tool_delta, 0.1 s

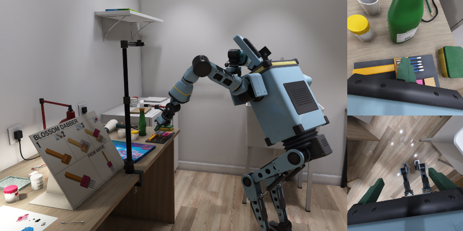R 417 257 2024, 0 100 0, 78 0 62, 110. L -114 507 1761, -52 76 39, 59 -1 81, 0. Base. Camera 556, 0 23 97, 100 1 0

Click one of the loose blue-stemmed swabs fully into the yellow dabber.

R500500501 L501503505512499485500 B500500500
